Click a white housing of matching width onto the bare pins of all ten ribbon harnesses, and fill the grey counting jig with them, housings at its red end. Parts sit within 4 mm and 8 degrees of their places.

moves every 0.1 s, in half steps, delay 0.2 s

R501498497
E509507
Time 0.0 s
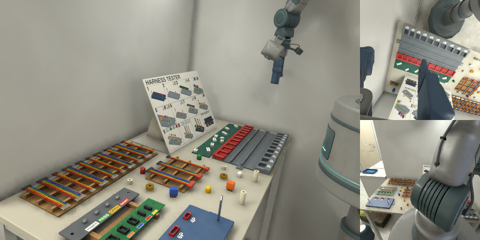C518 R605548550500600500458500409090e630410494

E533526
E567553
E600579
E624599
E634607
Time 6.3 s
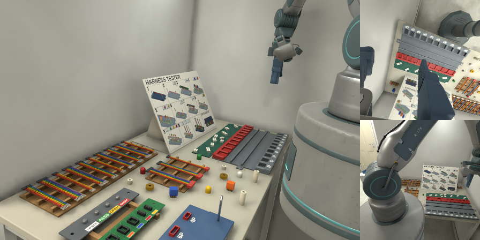C518 R604548550500600500458500409090e607422477

hold
hold
hold
R501496497
hold
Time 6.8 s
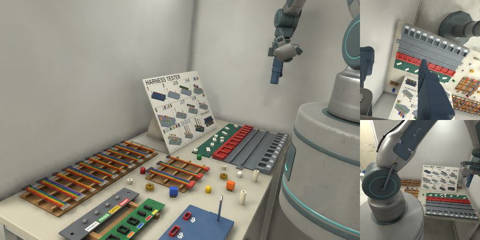C518 R604548550500600500458500409090e606422477

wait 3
R501496497
Re500508500
Re500512496
Re499514494
Re501514493
Re500516491
R501496497e499520489
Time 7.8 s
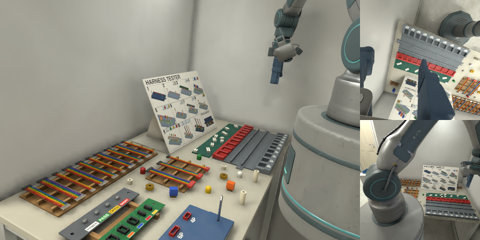C518 R604548550500600500458500409090e607423475

Re501524488
Re500526487
Re500526487
Re500528487
R501496497e500530487
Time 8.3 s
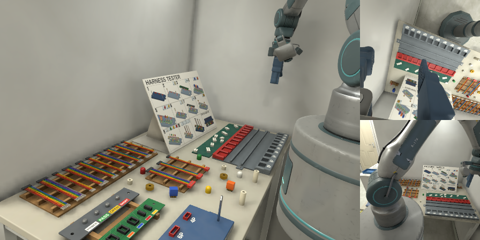C518 R604548550500600500458500409090e607428472

Re500532487
Re500532487
Re500532487
Re501532488
Re501532488
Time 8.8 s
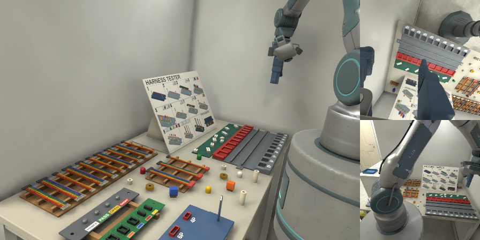C518 R604548550500600500458500409090e607436467

Re501534488
Re501536488
Re499536489
Re500536491
Re500536491
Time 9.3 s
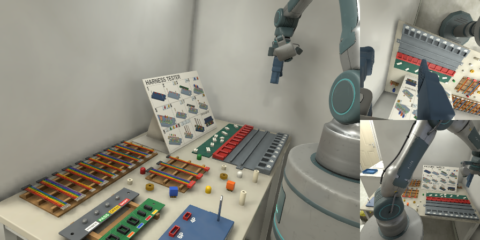C518 R604548550500600500458500409090e607444463

Re500536491
Re501536493
Re500530496
R501498497e501524497
Re500520500
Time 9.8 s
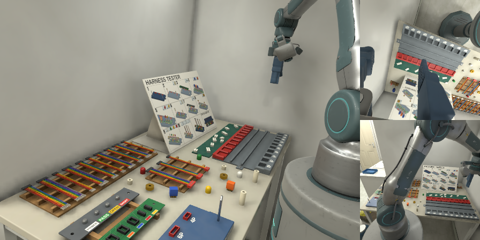C518 R604548550500600500458500409090e607453459

hold
Re501512502
hold
R503500497
hold
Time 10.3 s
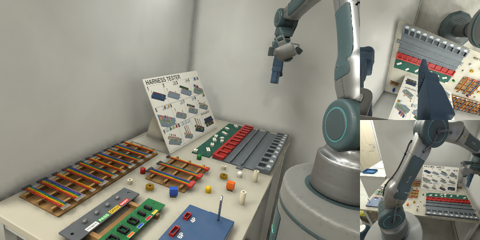C518 R604548550500600500458500409090e607457458

hold
hold
R481498487499498498460
R458498476497494497460
R429496460495490494460
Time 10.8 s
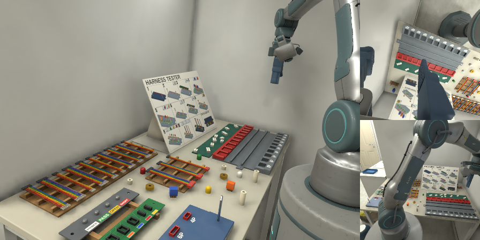C518 R604548549500600500458500409090e607457458

R408496449492488491460
R391496441489486489462
R388500440489486489500
R389512438490486491500
R392526440491486490500
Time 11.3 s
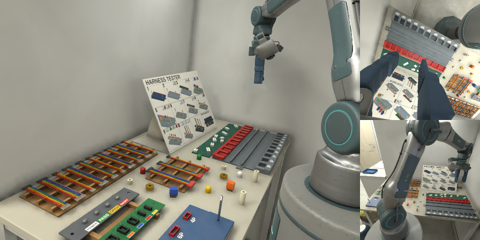C518 R581548538508599493467496406040e599456454

R401550446491486490500
R411574452492488494500
R430594462493490495500
R447608470495494497500
R463618479498496498500
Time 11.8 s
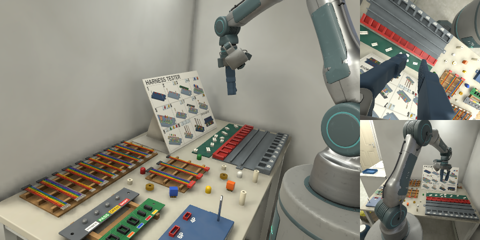C518 R554561524518598488479492403031e585459455

R476622483498496498500
R485624490
R491622493
R498602496
R500574498
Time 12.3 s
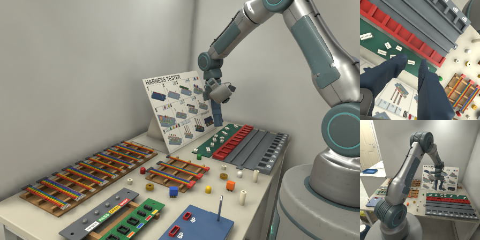C518 R546594520522596486482489402031e572471465

R500538498
hold
R502498498
hold
hold
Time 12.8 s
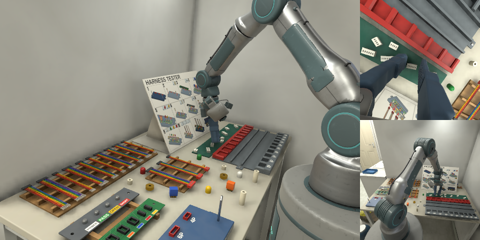C518 R546608520521597486482490402031e568479472

hold
hold
hold
R502494496
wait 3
R500508498500498500500
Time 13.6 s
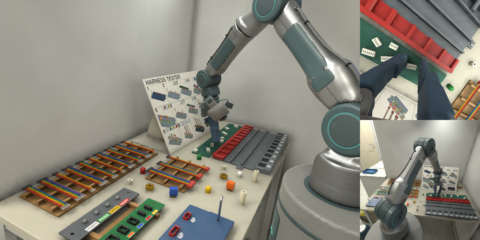C518 R546608520521597486482490402031e568478471

R498518498500496500500
R498522498
R500518500
R502510498
R502504498500500500488
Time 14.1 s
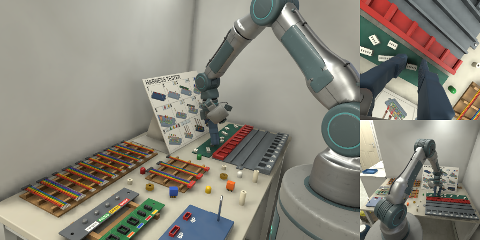C518 R545611520522597486484490402031e567480473

hold
hold
hold
hold
hold
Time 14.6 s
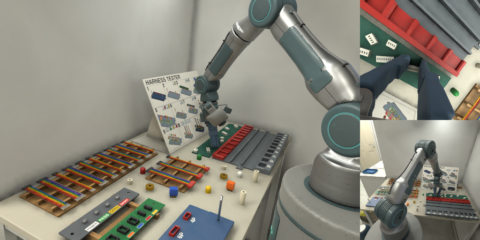C518 R545613520522597486484490402024e566481474

R502494498500500500494
R502478498
R508462501500502500500
R533456518500512500500
R563464538500522500500
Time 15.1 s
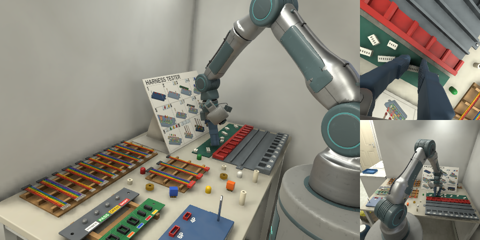C518 R546610520522597486483490402024e567480473

R586478553500528500500
R593492557502530500500
R587502554502530500500
R574508544502524499500
R547514529502516499500
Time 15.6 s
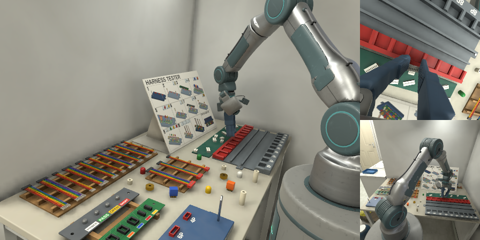C518 R565604532517597482462489408024e579478477

R524518512
R508514503501502497500
hold
R501498497500500500500
hold
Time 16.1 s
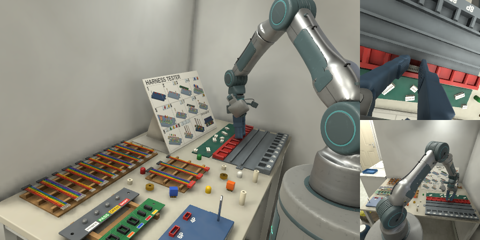C518 R574609538516597480452490413024e584482483

hold
hold
R498500496
R500502496500500500510
R500500496500500500505
hold
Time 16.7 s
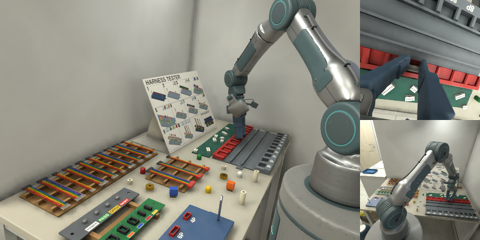C518 R574609538516597480453490413024e584482483

hold
R502496499
R500484504499492498500
R495472515498478496500
R486472536499450492500
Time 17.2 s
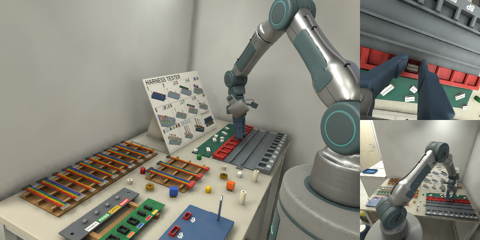C518 R574609538516597480453490412029e584482483

R479482558499424485510
R474492569500408482500
R476498569503408482500
R481506554506426487500
R487512536505448491500
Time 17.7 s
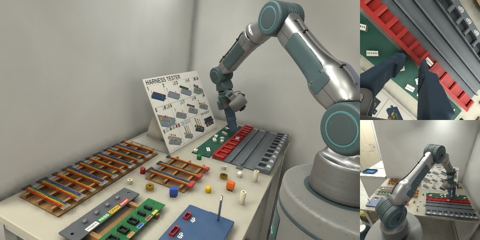C518 R569605551535594495510490401039e577487484

R494508517504474495500
hold
R501496498503498499500
hold
hold
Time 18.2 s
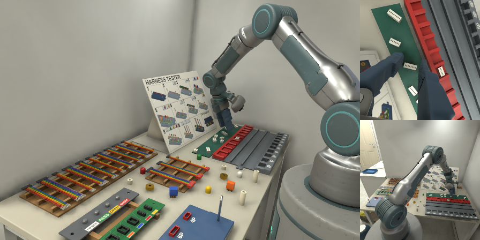C518 R566607558540591509541492409039e572489484

hold
R501512498
R501524498
R501526498
R501518498
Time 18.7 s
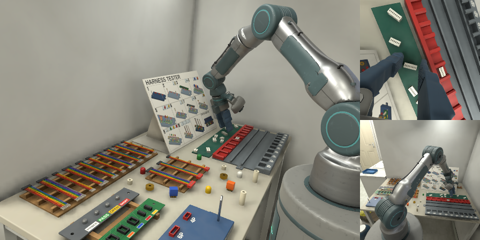C518 R566609558540591510541492409039e572490484

R501508498
R501502498500500500488
hold
hold
hold
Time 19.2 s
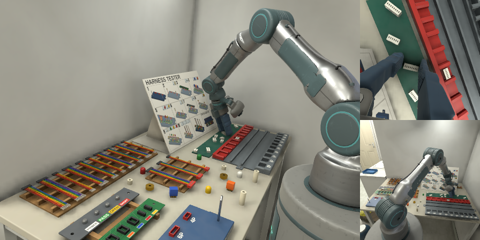C518 R566613559540591510541491409035e571493486

R500496496
R501478494500502500493
R500460484500508500504
R496456444502534501500
R490466400500560500500
R486480375498576499500
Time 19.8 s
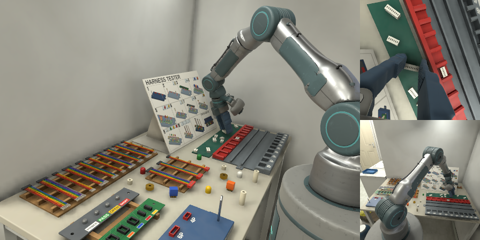C518 R566609557540591509539492408032e572490484

R485492368498582499500
R486500373498580500500
R489504386498570500500
R491512420496548501500
R496518455496526501500
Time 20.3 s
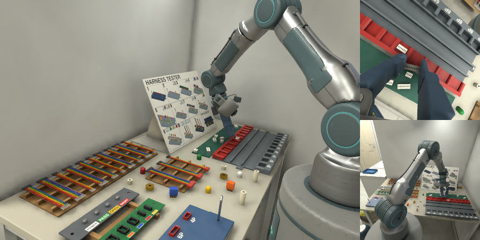C518 R563605527538591483475493403032e571481476

R498514482498512501500
hold
R501498497
R501498497501500502500
hold
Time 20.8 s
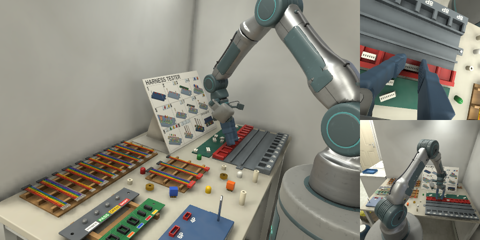C518 R561608516533591473452491413032e571480476

hold
R501500497
R501502497500500500510
R501502497500500500505
hold
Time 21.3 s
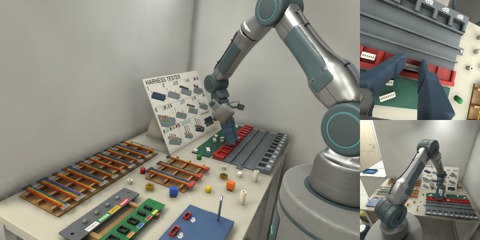C518 R561608516532591473452491413032e572480476

hold
R499498498
R494488496500496500500
R485478489500488500500
R464476478500474500500
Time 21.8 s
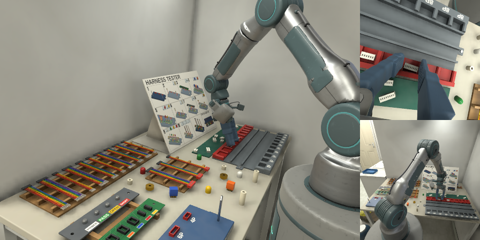C518 R561608516532591473452491413037e571481476

R442482467499460503500
R426492461499450502500
R428500461498448500500
R441506469496460500500
R460510479498474502500
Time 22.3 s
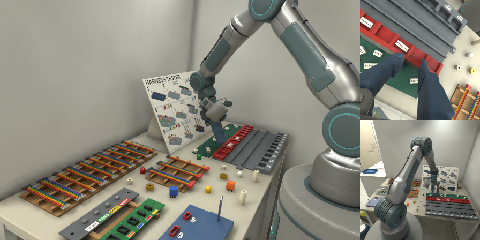C518 R547605509538591484483490402037e564477468

R483508488500486502500
R495502493
hold
hold
hold
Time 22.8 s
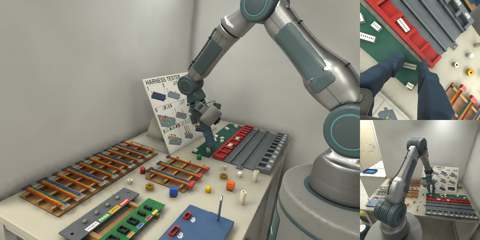C518 R540607505540591490501488401037e557479464

R502510498500500500500
R502522500
R502524500
R500518498500498500500
R501510496
R501504496500500500489
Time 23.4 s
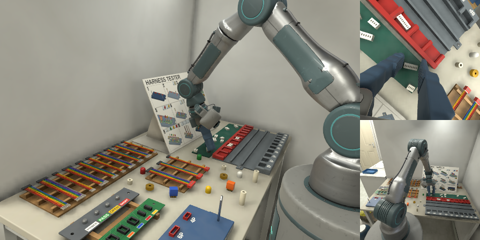C518 R540611506540591490501488401037e556481465

hold
R502500498
hold
R503498496
R503484496500500500493
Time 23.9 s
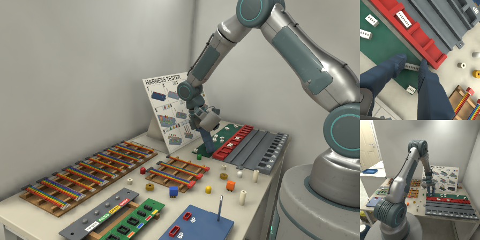C518 R540612506540591490502488401032e555482466

R505468493500506500504
R518458477500528500500
R533462459500552500500
R538480451500560500500
R535498453500556500500
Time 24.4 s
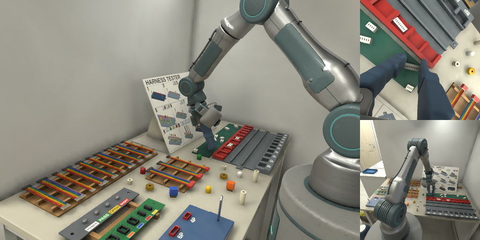C518 R542607504539591486493488401032e558478464

R523512466498540498500
R514514482498522500500
R506512492500510500500
hold
R501498497
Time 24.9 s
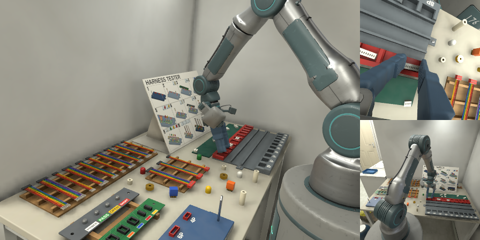C518 R549607494531591471453488412032e565475465

hold
hold
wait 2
R501500497500500500510
R501500497500500500504
hold
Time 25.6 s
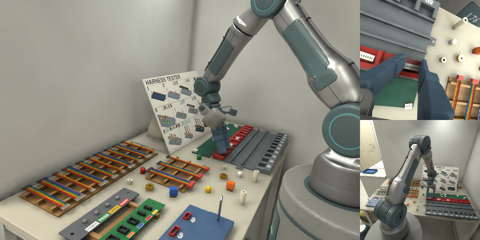C518 R549608494530591471452488413032e565475466

hold
R503496501
R502486512500498500500
R503478531500496500500
R503480569502492499500
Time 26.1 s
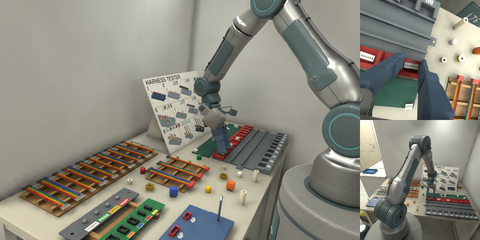C518 R549608495530591471452488413036e565475466

R506486604502486499494
R507492624502484499500
R509496629502484499500
R507500628502482499500
R508502621502482500500
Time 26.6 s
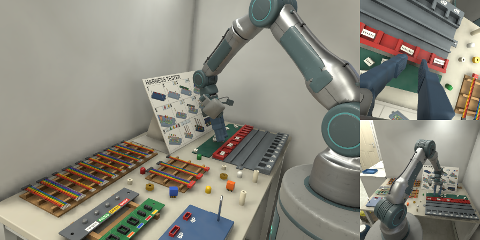C518 R550604519533591474462488408030e566481473

R506508595504486499500
R504512564504490499500
R503508532
R501502510
hold
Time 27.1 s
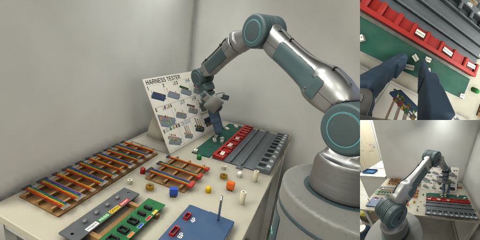C518 R552607545536591479473489404031e566497486

R500496498
hold
hold
hold
R500510498500498500500
R500522498
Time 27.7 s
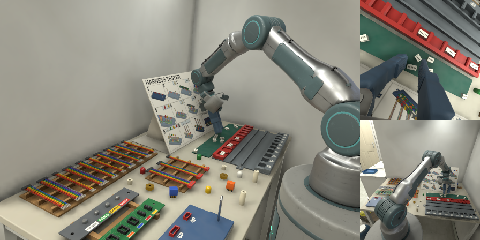C518 R552607546537591480473490404031e566498487

R500526498
R500518498
R502510498
R502504498500500502488
hold
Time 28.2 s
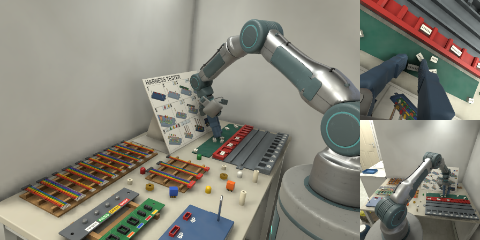C518 R552612546537591480474490404031e565501488

hold
hold
R502496498
R506480497
R516460498502502500494
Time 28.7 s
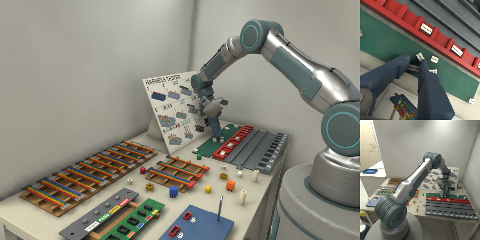C518 R552613546536591480474489404024e565501488

R553456502502514500500
R589466504500524498500
R607484507498528498500
R600500506500526498500
R569512503500518500500
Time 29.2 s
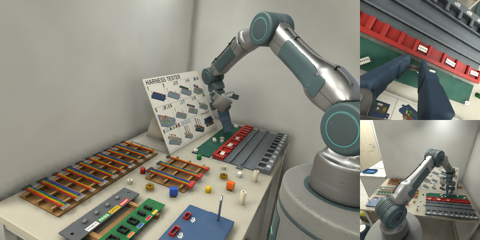C518 R565605547534591476463490408024e572495488

R538518500500508500500
R515512499
R506502498501502497500
hold
hold
